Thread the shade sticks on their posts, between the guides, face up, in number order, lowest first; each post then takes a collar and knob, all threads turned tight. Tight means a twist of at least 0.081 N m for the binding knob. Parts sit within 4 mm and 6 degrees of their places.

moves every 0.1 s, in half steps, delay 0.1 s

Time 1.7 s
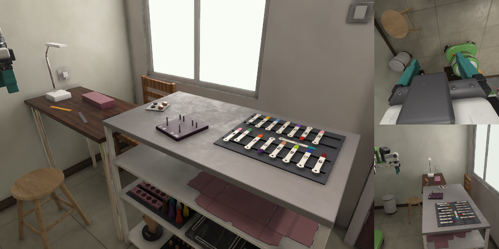C526 R353559443500600500579500439094e302511379

hold
B501499500
B504498500
B509496500
B514494500
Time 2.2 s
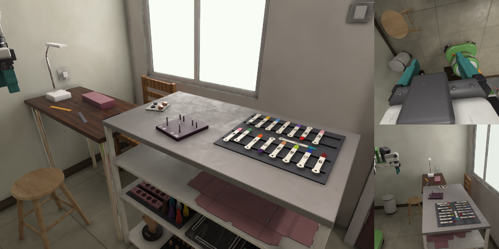C526 R354559444500600500579500439094e302511379

B518492500
B522490500
B526488500
B529487500
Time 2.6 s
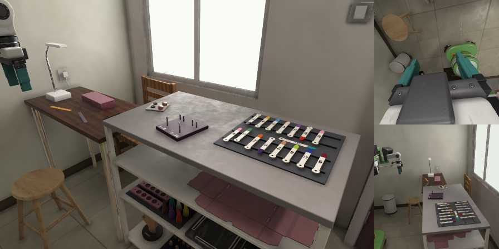C526 R362559448500600500579500439094e310511383

B533485499
B536483499
B538482500
B540482500
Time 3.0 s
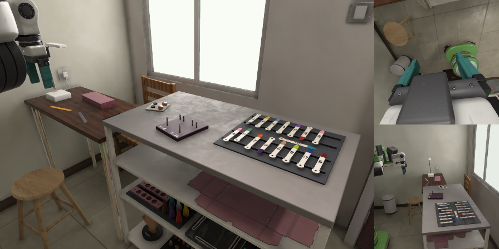C526 R377559456500600500579500439094e324511391

B542481500
B544480499
B545480499
B545480500
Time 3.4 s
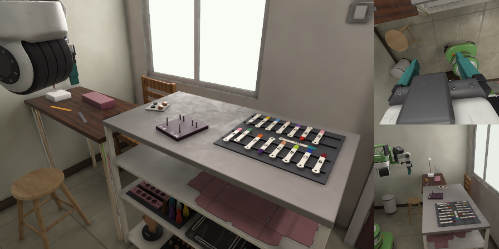C526 R396559465500600500579500438094e342511400

B545479500
B544479499
B543480499
B542481500
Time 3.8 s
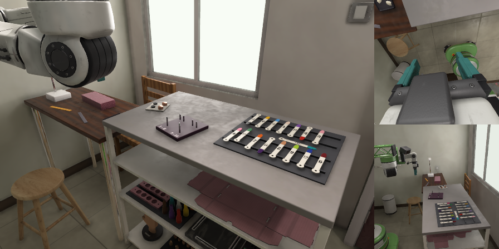C526 R415559475500600500579500438094e361511410

B540482500
B538483500
B535484500
B532485500
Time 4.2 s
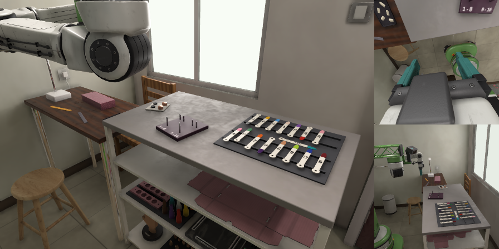C526 R432559484500600500579500438094e379511420

B529487499
B525489499
B521491500
B517492500
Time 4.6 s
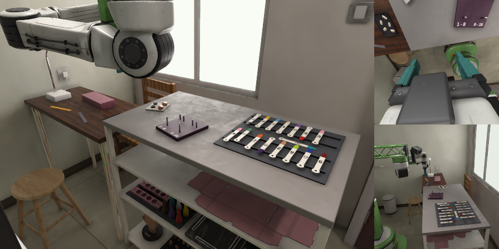C526 R444559491500600500579500438094e391511426

B513494500
B508496500
B504498500
hold
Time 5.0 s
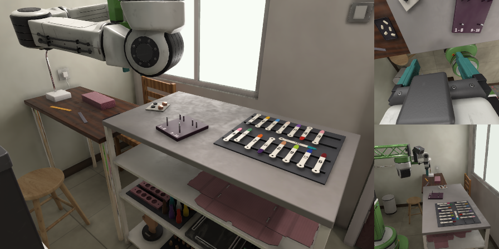C526 R449559493500600500579500438094e397511429

hold
hold
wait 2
Re500516504
Re501534508
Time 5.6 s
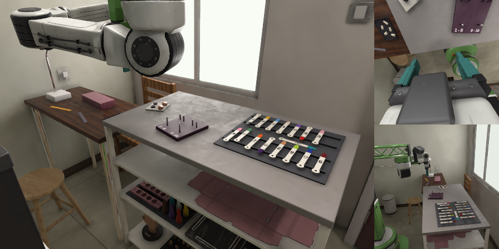C526 R449559493500600500579500438094e397511429

Re501538508
R504500498500500500460e500530506
R518504497500500500460e503504508
R536508495500500502460e507480516
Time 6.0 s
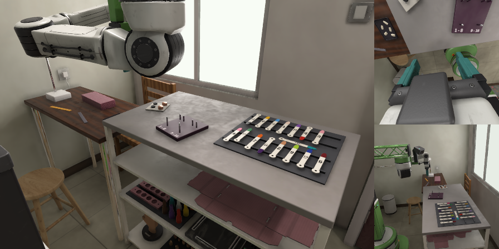C526 R449559493500600500579500438094e398517431

R556512494e512482527
R576518493500500500460e521498545
R593524489500500498460e528510556
R603526489500500498460e537506566
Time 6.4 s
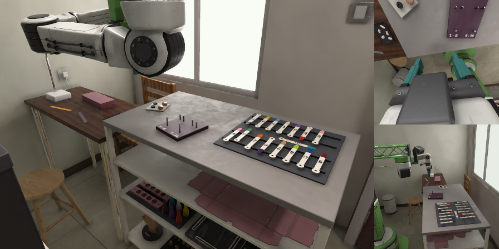C526 R460561492499600500579500438070e400515437

R607526486500502500463e545522575
R607524486
R609526488e566584584
R607526488e578588583
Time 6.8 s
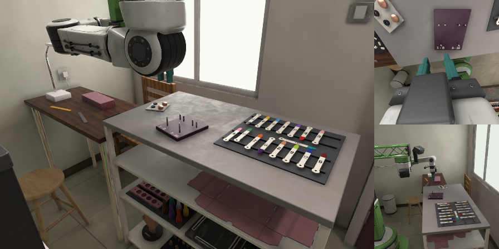C526 R483567489499600500578500438034e410519452

R609528488e586570576
R607524486
R607526488e581506562
R607528488e584496558
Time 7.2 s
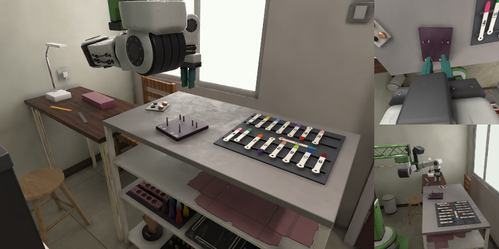C526 R505573486499600500578500438024e428533468

R607526488e592504554
R607526486e592498548
R607526486e593496542
R605524489e599500535
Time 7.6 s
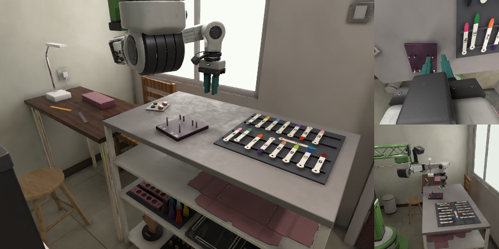C526 R528579483499600500578500438024e447533480

R607526488e602508529
R607526488e602512521
R607526488e605510515
R607526486
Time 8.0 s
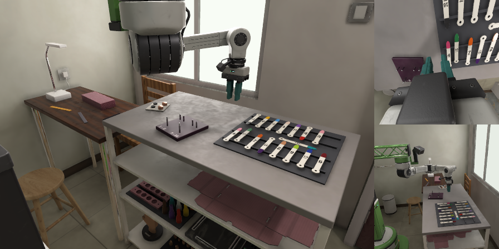C526 R551584481499600500578500438024e470534486

R607526486
R607524488
R607526488502502498500
R605528489e599504483
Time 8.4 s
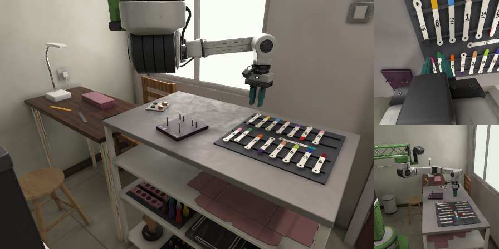C526 R574590478499600500578501438024e493536486

R603536489e597506477
R595542489e590512472
R574546491e568528471
R548544497
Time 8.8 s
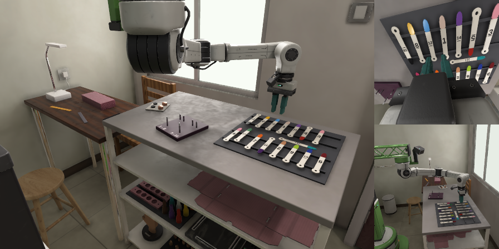C526 R596598475499600500578501437024e514538481

R524538500
R508526501
R502516500
R500510500
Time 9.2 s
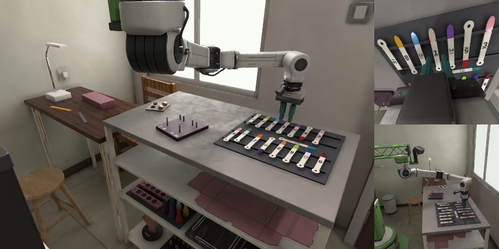C526 R603606474499600500578501437024e520543478

hold
hold
hold
hold
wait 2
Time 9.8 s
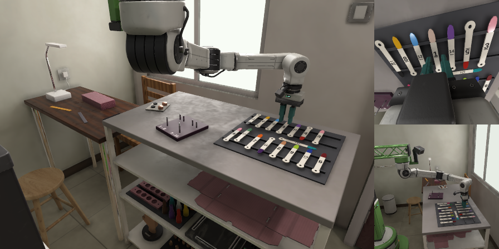C526 R603607474500600500578500437024e520544478

hold
R496522500
R494540498
R494538498
R498520498
